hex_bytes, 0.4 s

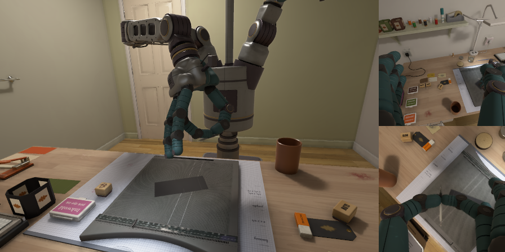R 54 202 515, 26 88 -41, -86 2 -51, 0, tips 0 -16 208, 37 128 231, 0 10 211, -37 124 232. L 373 -172 564, -34 37 -86, -92 8 39, 202, tips 0 120 232, 37 -117 234, 0 -117 234, -37 -117 234. Camera 1120, -2 31 95, 100 5 0

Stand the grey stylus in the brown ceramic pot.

9E74B477B931B1C69FFFF8008008008007D48198008008008008008008018038027FF800800000800800800800800800800800800800800800
